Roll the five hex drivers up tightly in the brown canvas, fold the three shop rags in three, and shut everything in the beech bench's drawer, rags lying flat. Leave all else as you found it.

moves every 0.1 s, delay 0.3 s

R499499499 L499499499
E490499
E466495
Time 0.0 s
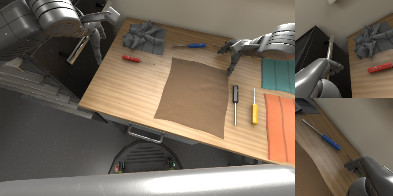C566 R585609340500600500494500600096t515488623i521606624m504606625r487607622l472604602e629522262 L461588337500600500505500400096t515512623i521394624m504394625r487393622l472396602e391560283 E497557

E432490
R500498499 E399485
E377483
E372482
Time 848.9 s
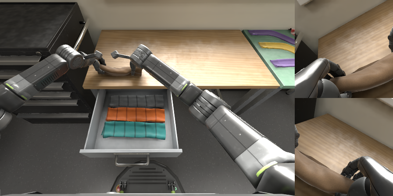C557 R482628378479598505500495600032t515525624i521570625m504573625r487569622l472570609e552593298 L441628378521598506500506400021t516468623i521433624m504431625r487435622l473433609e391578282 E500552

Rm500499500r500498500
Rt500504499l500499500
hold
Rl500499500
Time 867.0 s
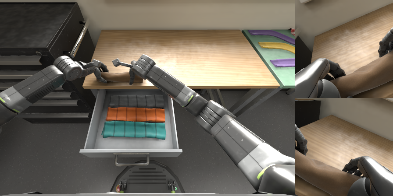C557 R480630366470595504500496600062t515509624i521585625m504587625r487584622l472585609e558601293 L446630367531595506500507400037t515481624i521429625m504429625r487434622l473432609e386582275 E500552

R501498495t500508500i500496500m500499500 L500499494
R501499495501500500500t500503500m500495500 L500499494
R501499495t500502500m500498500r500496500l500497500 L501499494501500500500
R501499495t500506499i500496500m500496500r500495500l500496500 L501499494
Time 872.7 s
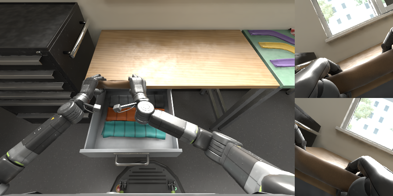C557 R480633355470573561500436576021t515531623i521566625m504567625r487564622l472566610e567619273 L446632355531573561500564423019t515469623i521435625m504434624r488438622l472436610e389607241 E500552

R501497500 L501497499
R501496500 L501496500
R501495500 L501495500i500503500
R501494500 L501494500
R501494499 L500494500t501495499
R501494499 L501494500m500501500r500501500
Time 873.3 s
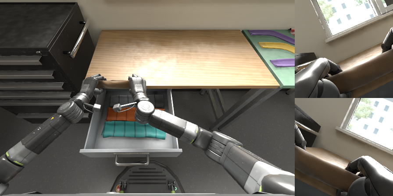C557 R480632355470573561500436577021t515531623i521566625m504566625r487564622l472566610e567618273 L446631355531573561500564423019t515469623i521435625m504434624r488438622l472436610e388606241 E500552

R501494500 L501494500
R500494500l501499500 L501494500i500503499l500501500
R500495499 L500494499e495494503
R501495499 L500494499
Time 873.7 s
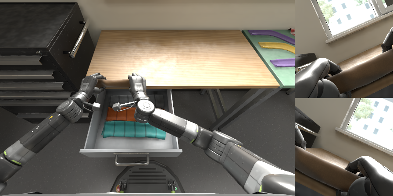C557 R480629355470573561500436576020t515531623i521566625m504566625r487563622l472566610e567618274 L446629355531573561500564423018t515468623i521436625m504435624r488438622l472436610e388605242 E500552

R501495500i500497500 L501494500
R501495500 L501495500
L501496500
R501497499t500505499m500499500r500499499
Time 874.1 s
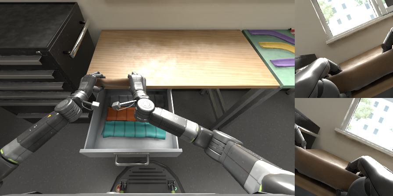C557 R480628355470573561500436576020t515531623i521566625m504566625r487563622l472565610e567618274 L446628355531573561500564423017t515468623i521437625m504435624r488439622l472437609e386604243 E500552

Ri500496499l500499499e500498503
Rr500499500
Rt500506499r500498500l500499500
hold
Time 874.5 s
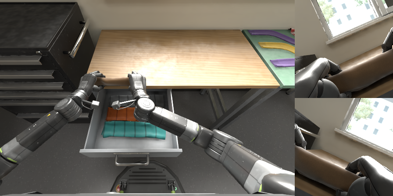C557 R480627355470573561500436576020t515531623i521565625m504565625r487563622l472565609e567617275 L446627355531573561500564423017t515468623i521437625m504435624r488439622l472437609e386603243 E500552

hold
Rm500499500
Rl501499500
hold
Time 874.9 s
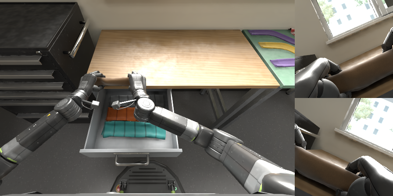C557 R480627355470573561500436576020t515531624i521565625m504565625r487562622l472564609e567617275 L446627355531573561500564423017t515468623i521437625m504435624r488439622l472437609e386603243 E500552

Ri500496499
hold
hold
R501499499t500507499 L501498498
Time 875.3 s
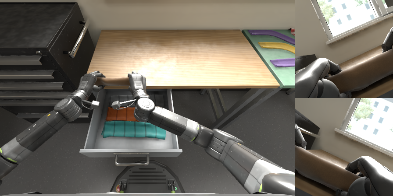C557 R480627355470573561500436576019t515531624i521565625m504564625r487562622l472564610e567617275 L446627355531573561500564423017t515468623i521437625m504435624r488439622l472437609e386603243 E500552

R502499498 L502498497
R503498495l500499500 L503498495
R504497493499501500500i500496499m500499500r500498500l500498500 L504498493
R505497491 L505497492499500500500
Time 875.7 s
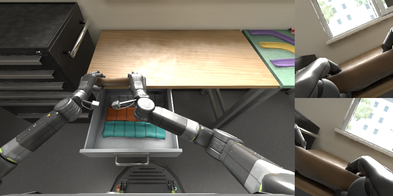C557 R480627355470573561500436576019t515531624i521565625m504564625r487562622l472564610e567617275 L446627355531573561500564423017t515468623i521437625m504435624r488439622l472437609e386603243 E500552

R506497490t501508498 L506497490
R507497489r501498499 L507497489
R507497489499500500500 L507497489
R507497489 L508497489499499500500
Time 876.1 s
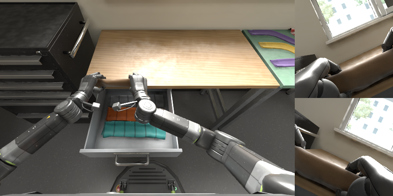C557 R482626352471574561500436577019t515530624i521564625m504564625r487562622l472563610e569618273 L448626352531573561500564423017t515468623i521437625m504435624r488439622l472437609e385603241 E500552

R507497489 L507497488
R508498488499500500500e509500496 L508498488499500500500
R508499488e510500496 L509499488
R510500488499500500500t500508498e510501494 L510501488498500500500
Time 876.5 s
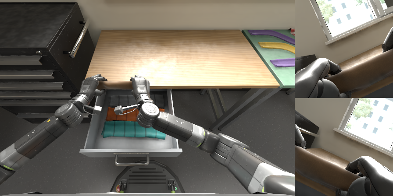C557 R485626347470574560500437578019t515531624i521564625m504564625r488562622l472562610e572619270 L451626347531574560501563422017t515468623i521437625m504435624r488439622l472437609e385603239 E500552

R511503487498500500500e511502492 L511502487
R511503487497500500500e511501492 L512503487498500500500
R511503487e511501492 L512503487498500500500
R512503487498500500500 L512503487497500500500
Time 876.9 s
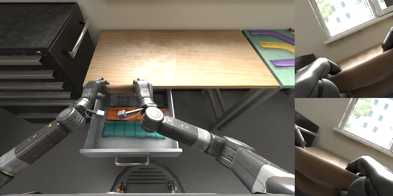C557 R489626342470575559500439579019t515531624i521564625m504564625r488562622l472562610e577619268 L454626342531575559501561421017t515468623i521437625m504435624r488439622l472437609e386604237 E500552

R512504487497500500500 L513503487
R512504487 L513503487498500500500
R512504487498500501500 L512504487497500501500
R511504487497500500500 L511504487497501501500
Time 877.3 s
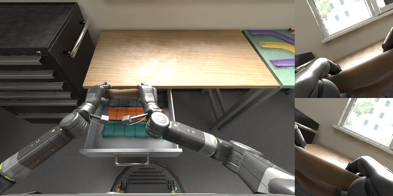C557 R493628337470578556500441581019t515531624i521564625m504564625r488562622l472562610e582620264 L459628336531577556501559419017t515468623i521437625m504435624r488439622l472437609e387606235 E500552

R509505488496500500500 L510505487497501500500e501501498
R507507487496500500500 L508507487496500500500e500500497
R506508487496501500500 L506508488495500500500e500500497
R504508488495501500500 L504508488495500500500e500500497
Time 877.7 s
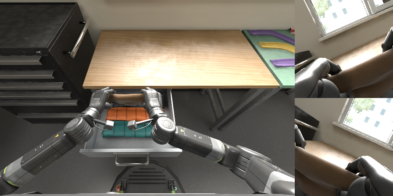C557 R497630332470579553500444583019t515531624i521564625m504564625r488562622l472562610e586620261 L463630332530579553500556417017t515468623i521437625m504435624r488439622l472437609e388608234 E500552

R503509488494500500500 L503509488495500500500e499499497
R503509488494500500500 L503509488495500500500e499499497
R503509488495500500500 L503510488494500500500e499499497
R503510488495500500500 L503510488494500500500e499499498
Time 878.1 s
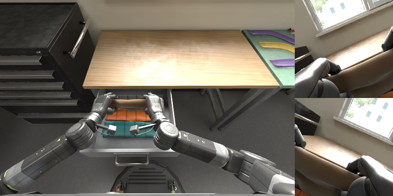C557 R499634326470583547500451587019t515531624i521564625m504564625r488562622l472562610e588620257 L465634325531583547500549413017t515468623i521437625m504435624r488439622l472437609e388608233 E500552

R502510489494500500500 L503509489494500500500
R502509490494500500500 L502509490494500500500
R502508491493500500500 L502508490494500500500
R501508492493500500500e502499501 L501508491493500500500
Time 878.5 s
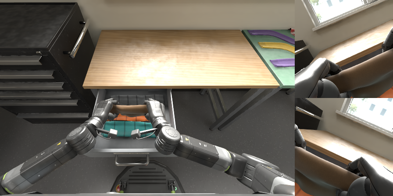C557 R500638321470586541500457590019t515531624i521564625m504564625r488562622l472562610e589621255 L466638321531586541501543410017t515468623i521437625m504435624r488439622l472437609e388607232 E500552

R501508493493500500500 L501508492493500500500
R501508493493500500500i500495500 L501508493493500500500
R500508493492500500500 L500508493492500501500
R500507493493500500500i500495499r500497500 L500507494493500501500
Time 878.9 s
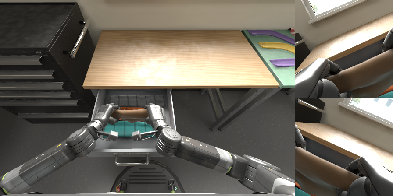C557 R500643316470590532500467594019t515531624i521564625m504564625r488562622l472562610e590621254 L467643316531590532501533406017t515468623i521437625m504435624r488439622l472437609e387607232 E500552

R500506494494500500500t501509498m500499500l501498499 L501506495494500500500
R501505496496500500500 L501504496495500500500
R501503498497500500500r500497499 L501502497497500500500
R501501499
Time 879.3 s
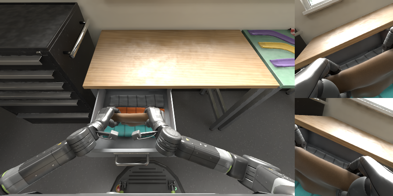C557 R500646313470593523500476597019t515530624i521564625m504564625r488562622l472562610e590621254 L466646313530592523501524403017t515468623i521437625m504435624r488439622l472437609e387606233 E500552

L500500500
L500500500
R500500500t501509498
hold
hold
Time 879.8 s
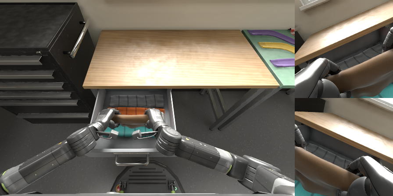C557 R501647312470593520500479598019t515530624i521564625m504563625r487561622l472561609e590621254 L467647312531593520501521402017t515468623i521437625m504435624r488439622l472437609e387606233 E500552

Rt500508498
R500500501 L500499502
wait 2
L501500500
hold
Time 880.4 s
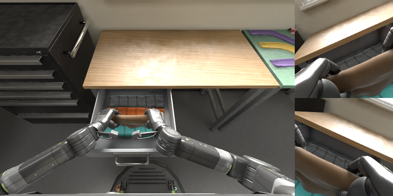C557 R500648312470593520500479598019t515530624i521564625m504563625r487561622l472561609e590621254 L466648312531593520501521402017t515468623i521437625m504435624r488439622l472437609e387606233 E500552

hold
hold
hold
hold
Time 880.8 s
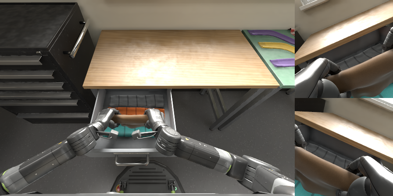C557 R500648312470593520500479598019t515530624i521564625m504563625r487561622l472561609e590621254 L466648312531593520501521402017t515468623i521437625m504435624r488439622l472437609e387606233 E500552

hold
R501500500499500500500 L501499499499500500500
R501501498498500500500 L501500498498500500500
R501501497497500500500 L500501497497500500500
R500502496497500500500 L500502496497500500500
R500502496497500500500 L501502496497500500500
R501502496496500500500 L501502495496500500500
R501501496496500500500 L501501496496500500500
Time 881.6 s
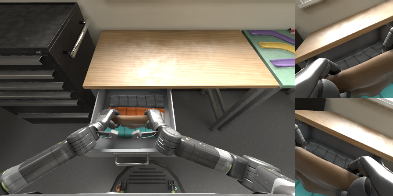C557 R500648311470594517500482598019t515530624i521564625m504563625r487561622l472561609e590621254 L466648311531594517501518402017t515468623i521437625m504435624r488439622l472437609e386605234 E500552

R500502496497500499500 L500502496496500500500
R500502496497500499500 L500502496497500500500
R501502495496500500500 L501502495497501500500
R501502495496500500500 L501502495496501500500
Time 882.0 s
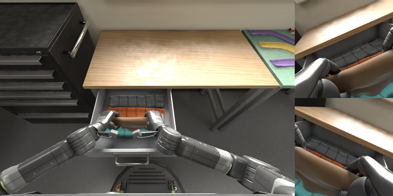C557 R500650309470595512500487599019t515530624i521564625m504563625r487561622l472561609e589621254 L467649309531594512501513401017t515468623i521437625m504435624r488439622l472437609e386605234 E500552

R501502496497500500500 L501502496496500500500
R500502496497500500500 L500502496496500500500
R501502496496500500500 L500502495496500500500
R501501496496500500500e500499503 L500502496497500500500
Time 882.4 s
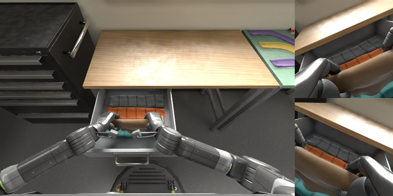C557 R500651307470595507499492600019t515530624i521564625m504563625r487561622l472561609e589622253 L467651307531595507500508400017t515468623i521437625m504435624r488439622l472437609e385604235 E500552

R501502496496500500500e500499503 L501502496497500500500
R501502496496500500500e500499502 L501502496496500500500
R501502496496500500500 L501502496496500500500r500501500
R500502496496500500500 L500502496496500501500
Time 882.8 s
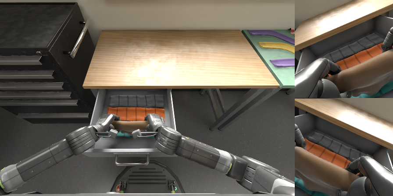C557 R500652305470595503499497600019t515530624i521564625m504563625r487561622l472561609e589621254 L466652305531595503500503400017t515468623i521437625m504435624r488439622l472437609e385604235 E500552

R500502495496500500500 L500502496496500501500
R501502496496501500500 L501502496496500500500
R501502496496501500500 L501502495496500500500
R500502496496500500500 L501502495496500500500
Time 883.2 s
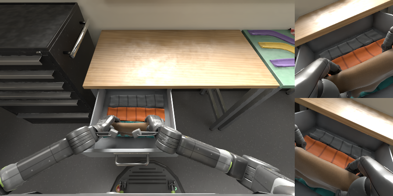C557 R500653303470595496499504600019t515530624i521564625m504563625r487561622l472561609e589621254 L466653302531595497500497400017t515468623i521437625m504435624r488439622l472437609e385604236 E500552

R500502496496500500500 L500502496496500500500e498497504
R501502496496500500500 L500502496496500500500
R501502496496500500500 L501502496496500500500
R501503496496500500500 L501502496496500500500
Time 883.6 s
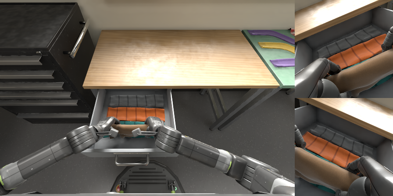C557 R500654300470595491500509600019t515530624i521564625m504563625r487561622l472561609e589622254 L467654300531595491500491400016t515468623i521437625m504435624r488439622l472437609e385604237 E500552

R500503496496500500500 L500502496496500500500
R500502496496500500500 L500502496496500500500
R501502496496500500500 L500503496496500500500
R501503496496500500500 L501503496496500500500
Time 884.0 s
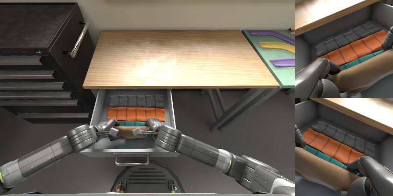C557 R501656298470594486500515599019t515530624i521564625m504563625r487561622l472561609e588622254 L467656298531594486500485401016t515468623i521437625m504435624r488439622l472437609e385603238 E500552

R501503496496500499500 L501503496496500500500
R500503496496500499500 L501502496496500500500
R500503496497500500500 L500502496496500500500
R501503496497500500500 L500502496496500500500
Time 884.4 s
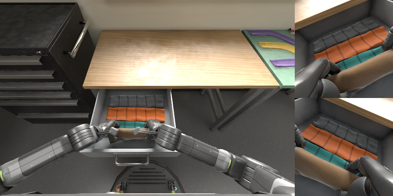C557 R501657296470593480500521598019t515530624i521564625m504563625r487561622l472561609e588622254 L467657296531593480500479402016t515468623i521437625m504435624r488439622l472437609e385603238 E500552

R501503496496500500500 L501503496496500500500
R501503496496500500500 L501503496496500501500
R501503496497500500500 L501503496497500500500
R501503497497500500500 L501502497498500500500
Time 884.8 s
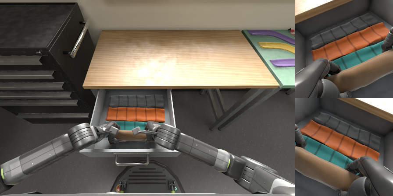C557 R501659294471592475500526597019t515530624i521564625m504563625r487561622l472561609e588622253 L467659294531592475500474404016t515468623i521437625m504435624r488439622l472437609e385603239 E500552

R500503497497500500500 L500503497497500500500
R500502497497500500500 L500503497497500500500
R500502497 L501502497498500500500
R501502497498500500500 L501502497498500500500
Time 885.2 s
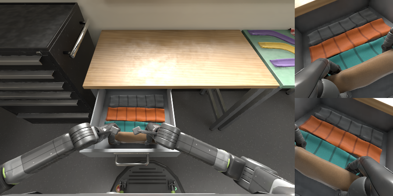C557 R501660293471591471500530595019t515530624i521564625m504563625r487561622l472561609e588622253 L467660292531591472500470405016t515467623i521437625m504435624r488439622l472437609e385604239 E500552

R501502498 L501502498498500500500
R501501499499500500500 L501501499
hold
hold
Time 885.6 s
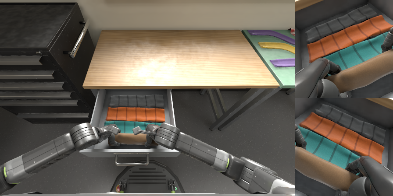C557 R501661291470590468500534594019t515530624i521564625m504563625r487561622l472561609e587623252 L467661291531589468500466406016t515467623i521437625m504435624r488439622l472437609e385604239 E500552

hold
R500500500t501507498i500497499r500498499l500501500 L500499500t501497500r500499500l500499500
R500500500501500500500t500503499i500499500m500501500r500501499l500503500 L500500499501500500500t501501501i500499501m500499501r500496500l500496500
R500500499502500500500t500497500i500504500m500505501r500506499l500509500 L500500499502500500500t500507501i500494501m500495501r500491500l500492500
R501500499502500500500i500502500m500503500l501507500 L501500499502500500500i500496501m500497501r500493500
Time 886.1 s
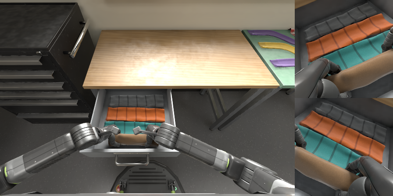C557 R501662291470590467500534594019t515530624i521564625m504563625r487561622l472561609e587623252 L467662291531589467500466406016t515467623i521437625m504435624r488439622l472437609e385604239 E500552

R501500500502500500500t500492500i499506500m500506500r500508500l501508500 L501499500502500501500t500510501i500493500m500495501r500492499l500492500
R501500500502500500500t500497500i500502500m500502500r500503500l500502500 L501500500502500501500t500503500i500498499m500499500r500498499l500498500
R500499500502501500500t500495500i500505500m500505500r500505500l500505500 L500500500502500500500t500505500i500496500m500496500r500496500l500496500
R500499499502501500500t500498500i500502500m500502500r500502500l500503500e502499501 L500499499502500500500t500501500i500499500m500498500r500499500l500499500
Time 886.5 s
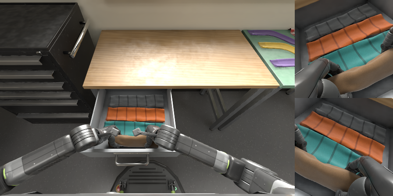C557 R501662291470591469500532595025t515527624i521567625m504567625r487567621l472569609e588623251 L467662290531590470500468405027t515474624i521432626m504431625r488431622l472429610e385604238 E500552

R500499499502500500500t500496500i500505500m500505500r500505500l500505500e502499501 L500498500502500500500t500504500i500496500m500495500r500496500l500496500
R501498500t500498500i500502500m500502500r500502500l500502500 L501498500t500502500i500498500m500498500r500498500l500498500
R501498500501500500500t500496500i500504500m500504500r500504500l500504500 L501498500501500500500t500504500i500496500m500496500r500496500l500496500
R501498500i500502500l500502500 L501498500t500502500i500498500m500498500r500498500
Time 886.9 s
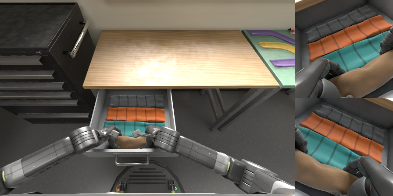C557 R500662290470591472500529596035t515522624i521572625m504571625r487572622l472574609e588623251 L467662290531591472500471404036t515479624i521428625m504428626r488427621l472425610e385604237 E500552

R501498500t500496500i500503500m500504500r500504500l500504500 L500498500t500504500i500497500m500497500r500496500l500496500
R500498500i500501500m500502500r500502500l500502500 L500498500t500502500r500498500l500498500
R500498500t500496500i500503500m500504500r500503500l500504500 L500498500t501503500i500497500m500497500r500497500l500497500
hold
